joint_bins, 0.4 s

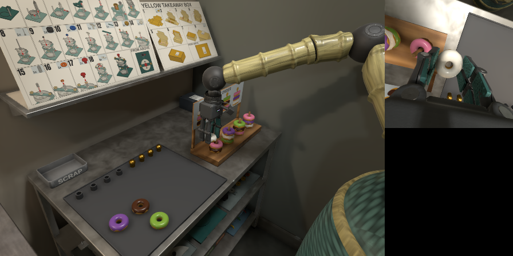R joints 131 27 53 103 -56 -70 36, 714 -60 148, -1 1 -100, -37 93 1, 48. Torso joints 455. Base. Camera 30 417 647, 75 -44 -49, -48 -87 4

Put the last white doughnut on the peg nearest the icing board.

126 141 122 115 125 121 106 108 129 128 128 128
